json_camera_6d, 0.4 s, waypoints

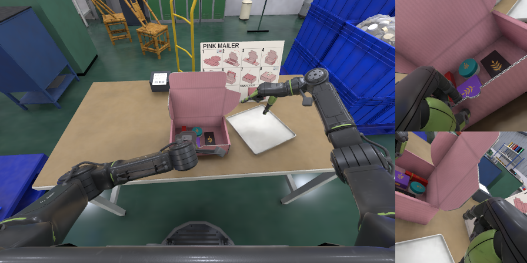R 245 -108 667, -31 51 80, -90 -44 -7, 65, tips 15 -8 124, 15 101 125, 7 43 74, -10 40 66, -21 39 59. L -24 71 627, 0 50 86, 3 86 -50, 0, tips 16 -41 121, 17 -53 121, 6 -44 70, -10 -41 61, -21 -40 56. Base. Head 0 52. Camera 1394, 0 -61 -79
{"right": {"position": [0.245, -0.108, 0.667], "rotation": [-0.315, 0.741, -0.593, -0.897, -0.437, -0.070], "gripper": 0.065, "thumb": [0.015, -0.008, 0.124], "index": [0.015, 0.101, 0.125], "middle": [0.007, 0.043, 0.074], "ring": [-0.010, 0.040, 0.066], "little": [-0.021, 0.039, 0.059]}, "left": {"position": [-0.024, 0.071, 0.627], "rotation": [1.000, -0.028, 0.013, 0.031, 0.863, -0.504], "gripper": 0.000, "thumb": [0.016, -0.041, 0.121], "index": [0.017, -0.053, 0.121], "middle": [0.006, -0.044, 0.070], "ring": [-0.010, -0.041, 0.061], "little": [-0.021, -0.040, 0.056]}, "base": [0.000, 0.000, 0.000], "head": [-0.002, 0.908]}

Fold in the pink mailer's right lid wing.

{"right": {"position": [0.244, -0.116, 0.675], "rotation": [-0.299, 0.750, -0.590, -0.904, -0.421, -0.077], "gripper": 0.064, "thumb": [0.015, -0.007, 0.124], "index": [0.015, 0.101, 0.125], "middle": [0.007, 0.044, 0.074], "ring": [-0.010, 0.040, 0.066], "little": [-0.022, 0.039, 0.059]}, "left": {"position": [-0.024, 0.074, 0.631], "rotation": [1.000, -0.026, 0.016, 0.030, 0.860, -0.509], "gripper": 0.000, "thumb": [0.020, -0.070, 0.105], "index": [0.023, -0.025, 0.105], "middle": [0.007, -0.044, 0.064], "ring": [-0.010, -0.041, 0.057], "little": [-0.021, -0.040, 0.053]}, "base": [0.000, 0.000, 0.000], "head": [0.001, 0.907]}
